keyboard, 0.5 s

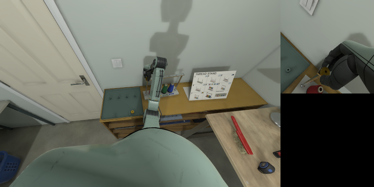R 62 583 601, -1 100 0, -32 -1 95, 22, tips 19 32 148, 31 73 150, 8 73 150, -13 49 73. Base. Head 24 54. Camera 865, 0 81 59, 100 0 0

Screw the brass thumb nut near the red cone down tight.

> d1 e12 x16 thumb 2 8 -4 index -1 -3 -2 middle 0 -3 -1 ring 0 1 -3
